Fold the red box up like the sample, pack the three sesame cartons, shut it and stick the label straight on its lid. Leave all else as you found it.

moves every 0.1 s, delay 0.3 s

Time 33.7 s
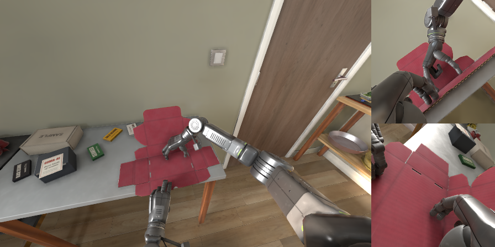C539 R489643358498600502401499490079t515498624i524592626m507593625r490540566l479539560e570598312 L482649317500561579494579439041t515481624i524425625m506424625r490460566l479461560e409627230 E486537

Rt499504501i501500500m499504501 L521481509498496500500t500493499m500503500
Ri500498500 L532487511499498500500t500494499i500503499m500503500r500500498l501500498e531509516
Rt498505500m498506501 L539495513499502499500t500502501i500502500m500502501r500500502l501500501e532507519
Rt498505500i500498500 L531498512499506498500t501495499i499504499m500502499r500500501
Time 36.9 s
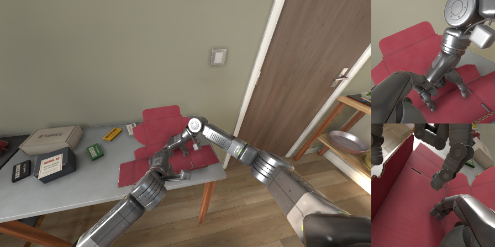C539 R488643358499600503400499490080t512499624i523593625m506594625r490540563l479539557e570597311 L484625333526589538523533408061t515492624i524416625m506416625r490460566l479461560e422625250 E486537

Ri501501500r500500502 L453518485493500482500e454484455
Rl500500502 L455521488494500483500e459481457
Rt503503501i501500500 L458523492495500484500e464478465
Ri501501500 L463519500496501486500e471477477
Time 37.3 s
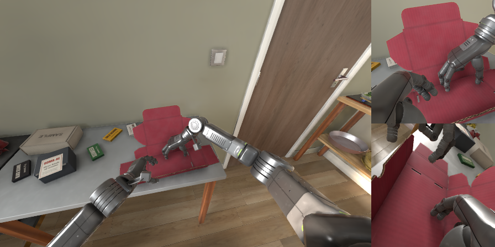C539 R489643358498600503400499490079t512499624i523593626m506594625r490541562l479540556e570598311 L467629326548582529529517406060t515491624i524416625m506416625r490460566l479461560e405623235 E486537

Rt503503500 L468513509497501489500e478480492
Rt503502500r500500501 L476503522499500493500e488486510
L487499532
L498499537
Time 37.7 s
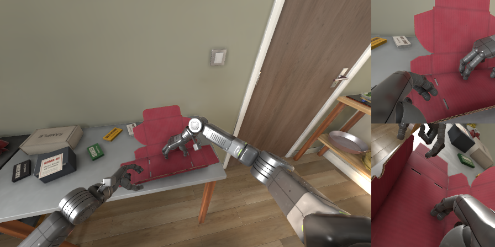C539 R489643358499600503400499490079t512499624i523593625m506594625r490541563l478540557e570598311 L451637323565572524530504405060t515491624i524416625m506416625r490460566l479461560e390615220 E486537

Rl501500501 L508502536
L519502530
Rr500500501 L528500523t499498501
Rt503502501 L535500514t500498501
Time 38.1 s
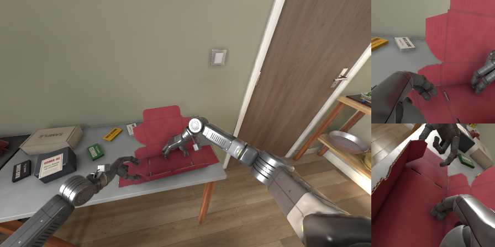C539 R489643358498600503400499490080t512498624i523593625m506594625r490541564l478540557e570598311 L447637335569569524530503405061t515492624i524416625m506416625r490460566l479461560e388611228 E486537

L537502506t500498501
L533505496
Rm500501500 L528506489t501499500
L521507485
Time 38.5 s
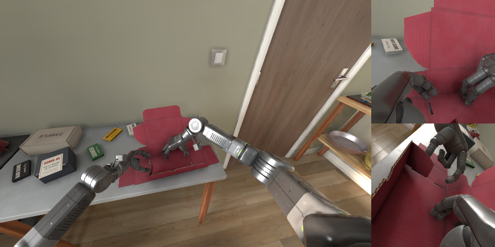C539 R489643358498600503400499490080t512498624i523592625m506593625r490541565l479540558e570598311 L458637343568569524530502405060t514491625i524416625m506416625r490460566l479461560e397616238 E486537

L514506487
L506504493t501502500
L496501499
L477498505t501504500
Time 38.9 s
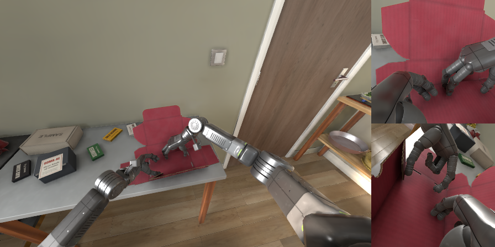C539 R489643358499600503400499490080t512499624i523593625m506594625r490541565l479540558e570598311 L468640339568569524531503405057t515488625i524416625m506416625r490460566l479461560e404622237 E486537

L457494508t500505499e469479499
L448490506
L447489502t499501500
L448488498
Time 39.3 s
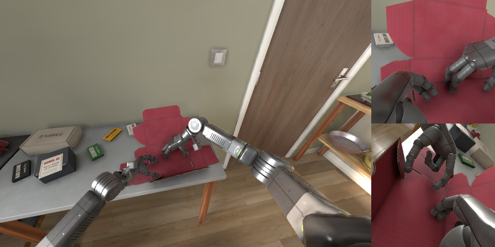C539 R488643358499600503400499490080t512499624i523593625m506594625r490541565l479540558e570598311 L463640339568569524531503405059t516490625i524416625m506416625r490460566l479461560e402622236 E486537

L455488496
L473492497t500499500
hold
hold
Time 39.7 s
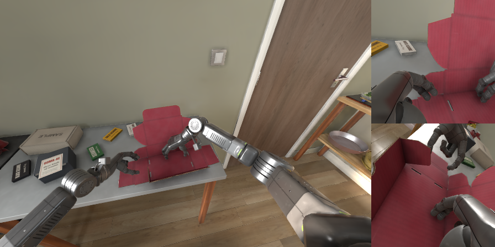C539 R489643358499600503400499490080t512499624i523593625m506594625r490541565l479540558e570598311 L442635339568569524531503405061t515492624i524416625m506416625r490460566l479461560e388611232 E486537

hold
hold
hold
hold
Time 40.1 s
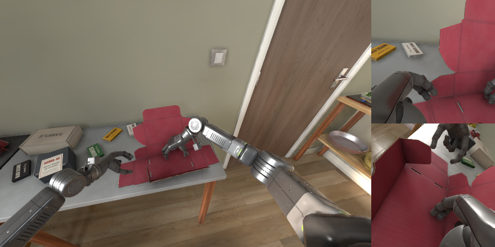C539 R489643358499600503400499490080t512499624i523593625m506594625r490541565l479540558e570598311 L438634338568569524531503405060t515491624i524416625m506416625r490460566l479461560e384607230 E486537

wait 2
L495501521
L491503540
L496508544
L505515535
L513516517
L515511499500500501500
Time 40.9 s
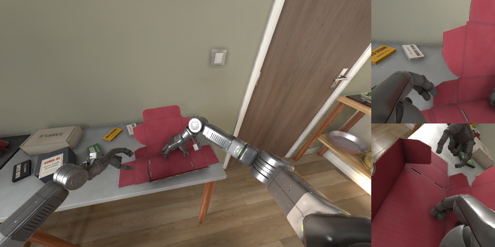C539 R489643358499600503400499490080t512499624i523593625m506594625r490541565l479540558e570598311 L436634346568569524531503405060t515491624i524416625m506416625r490460566l479461560e386607236 E486537

L512503482
L508497472
L511494470
L518495473
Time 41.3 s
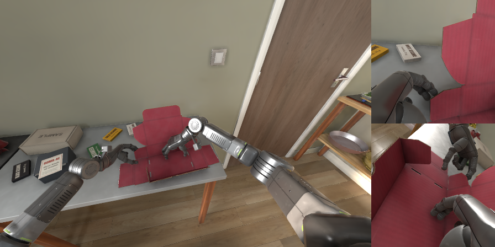C539 R489643358499600503400499490080t512498624i523593625m506594625r490541565l479540558e570597311 L439640353568569523530503405060t515491624i524416625m506416625r490460566l479461560e392609243 E486537

L527496480i499502500
L532496489
L535498499i499503500e516512509
L534501508
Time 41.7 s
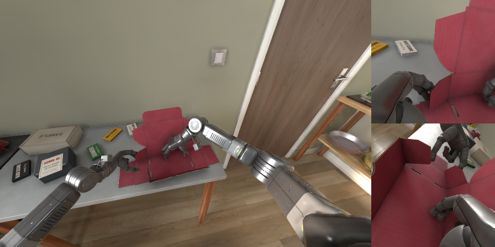C539 R489643358499600503401499490080t512498624i523593625m506594625r490541565l479540558e570598311 L444638342568570524531503405061t515491624i524414625m506416625r490460566l479461560e390612234 E486537

L530505516i500503500
L525508520
L518509520i501501500
L511508518i501500500
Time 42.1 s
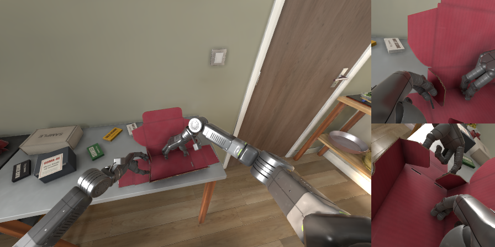C539 R489643358499600503401499490080t512499624i523593625m506594625r490541565l479540558e570598311 L457637340568570524531503405060t515491624i523416625m506416625r490460566l479461560e396616236 E486537

L506506512i501499500
Li500498500
hold
hold
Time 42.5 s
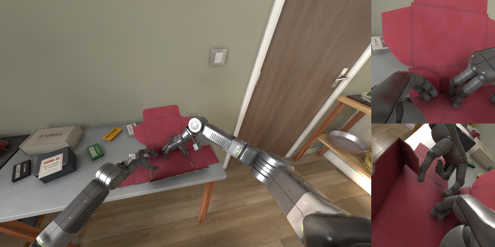C539 R489643358499600503401499490080t512499624i523593625m506594625r490541565l479540558e570597311 L465640348568569524530503405059t515491624i524418625m506416625r490460566l479461560e404619244 E486537

L505492493t500494500i500506500m500505500
L509481487t500489500i500512500m500511500
L508469486499500502500t500488500i500512500m500512500
L504463489499500505500t500489500i500512500m500512500
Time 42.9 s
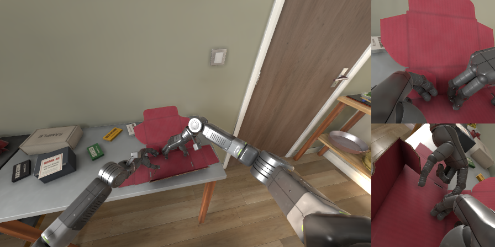C539 R489643358499600503401499490080t512499624i523593625m506594625r490541565l479540558e570597311 L466641349568569524530503405059t515491624i524416625m506417625r490460566l479461560e405619245 E486537

L503467489499501509500t500490500i500505500m500510500
L505478487499501513500t500492500i500505500m500505500
L508489485500501516500t500497500i500504500m500503500
L511496483501500517500t500496499i500504499m500503499
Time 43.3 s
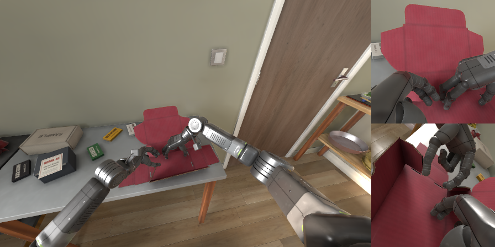C539 R489643358499600503400499490080t512499624i523593625m506594625r490541565l479540558e570597311 L468630344566572523531503405035t515478624i524429625m506429625r490460566l479461560e404619245 E486537

L513500480501500518500t501485495i499509498m500509497r500500498l500500498e506499508
L516502477501501518500t500497499i500502499m500501499r500500499l501500500
L519503475502501518500t501492498i499504499m500503499r500500498l500500498
L522505473502501518500t499508502i500496501m500495502r500500501l500500501
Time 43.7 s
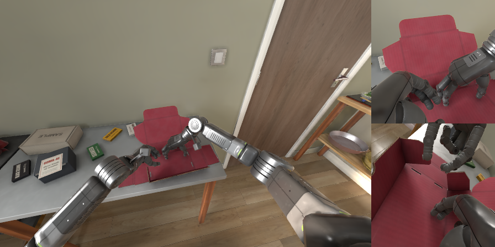C539 R489643358499600503400499490080t512499624i523593625m506594625r490541565l479540558e570597311 L470624337549584523529509405021t515471624i524435625m506435625r490460566l479461560e404617248 E486537

L526507471501500518500t500506502
L526509472501500517500i501497501
L518506482501500511500t500503501
hold
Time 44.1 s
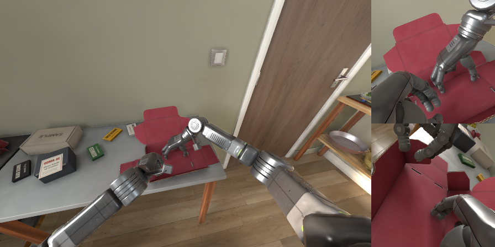C539 R489643358499600503400499490080t512499624i523593625m506594625r490541565l479540558e570598311 L477626327527593525524519405010t516464622i523439624m506439624r490460564l479461558e410619252 E486537

L500501500
Le497498503
hold
hold
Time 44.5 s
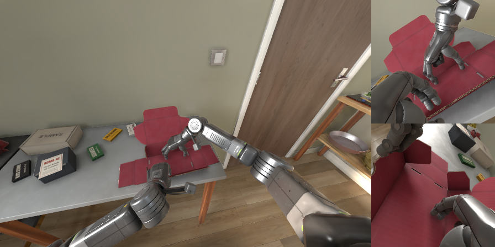C539 R488643358499600503400499490080t512499624i523593625m506594625r490541565l479540558e570598311 L484629319511596527521524405020t515470624i524436625m506435625r490460566l478461559e417621254 E486537

hold
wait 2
L499499501
hold
hold
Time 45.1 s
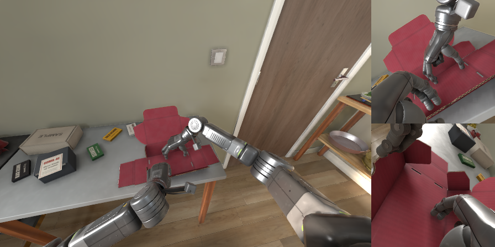C539 R488643358499600503400499490080t512499624i523593625m506594625r490541565l479540558e570597311 L484629319511596526521524405020t515470624i524436625m506435625r490460566l478461560e417621255 E486537

L499500501
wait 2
L498510507501500500500
L496520512
L494523516497499500500
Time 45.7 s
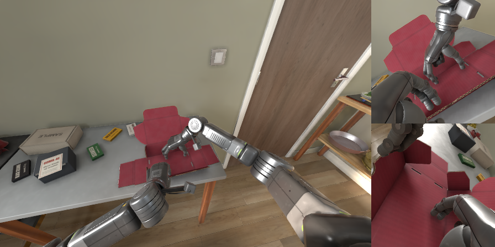C539 R488643358499600503400499490080t512499624i523593625m506594625r490541565l479540558e570597311 L483628319511596526521524405020t515470624i524436625m506435625r490460566l478461560e416621255 E486537

L494519517493499498500
L495515517488500496500
L495513516484500495500
L496510516483500495500
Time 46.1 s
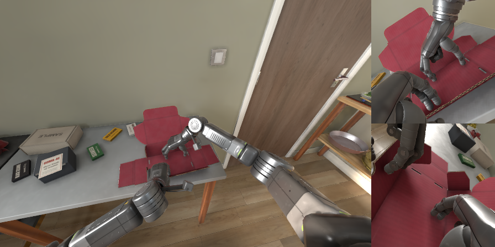C539 R489643358499600503400499490080t512499624i523593625m506594625r490541565l479540558e570597311 L482635323511596524522522405020t515470624i524436625m506435625r490460566l478461560e415621253 E486537

L496508514483500495500e505491516
L496507512483500495500e505490516
L496505511483500495500
L497504509483500495500
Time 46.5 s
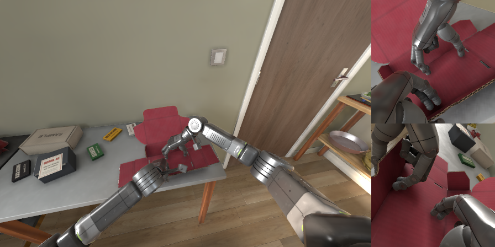C539 R488643358499600503400499490080t512499624i523593625m506594625r490541565l479540558e570597311 L480641329518598503523499403020t515471624i524436625m506435625r490460566l478461560e417619257 E486537

L498504506484500496500
L498504503489500498500
L499504501495500499500m501495503
Lt500499500i500499501m501494503
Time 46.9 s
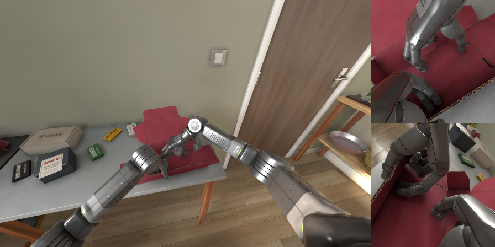C539 R488643358499600503400499490080t512499624i523593625m506594625r490541565l479540558e570598311 L480642332525595480522475406019t515471624i524436625m506439623r490460566l478461560e419616264 E486537

Lm501493503
hold
Li500504500m500501502
Li500505500m500502502
Li500505500m500502501
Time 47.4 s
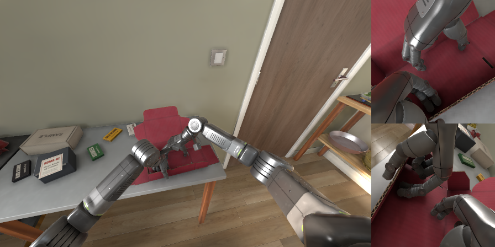C539 R488643358499600503400499490080t512499624i523593625m506594625r490541565l479540558e570598311 L479642332527593474521468407018t515471624i524437625m506439624r490460566l478461560e421614266 E486537

Li500505500m500503501
Li500505500m500503501
Li500506500m500503501
Li500506500m500503501
Lm500503501
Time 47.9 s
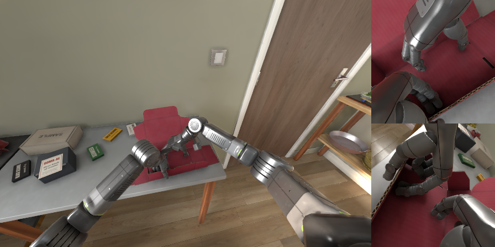C539 R488643358499600503401499490080t512499624i523593625m506594625r490541565l479540558e570598311 L479642332527593474521468407014t515471625i524442626m506443624r490460566l478461560e421614266 E486537

Lt501491498i499503498m500500499l501500499
Lt501484496i498505497m500503498r500500497l501500497
Lt502479493i497507496m499505496
Lt501485495i497508496m499506497r500500497
